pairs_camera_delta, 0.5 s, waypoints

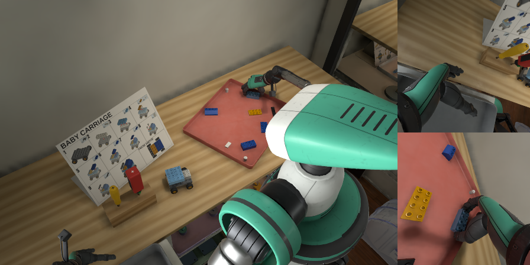R 275 -194 1721, 6 42 91, -97 -18 14, 57, tips 15 10 124, 23 82 125, 6 82 125, -10 41 62, -22 40 56. L -309 387 1075, 67 11 74, 75 -11 -66, 96, tips 15 12 123, 21 -106 124, 4 -106 125, -13 -107 122, -28 -104 102. Base. Camera 1225, 0 -64 -77

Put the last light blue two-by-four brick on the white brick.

R: position x=-4 y=-4 z=-15 grip=-15 thumb thumb_x=+4 thumb_y=+46 thumb_z=-13 index index_x=-2 index_y=-24 index_z=-4 middle middle_x=+0 middle_y=-23 middle_z=-7 ring ring_x=+0 ring_y=+1 ring_z=-5 little little_x=+1 little_y=+1 little_z=-3 | L: position x=+0 y=+0 z=+0 thumb thumb_x=+0 thumb_y=+0 thumb_z=+0 index index_x=+0 index_y=+0 index_z=+0 middle middle_x=+0 middle_y=+0 middle_z=+0 | base forward=+0 left=+0 turn_left=+0.0
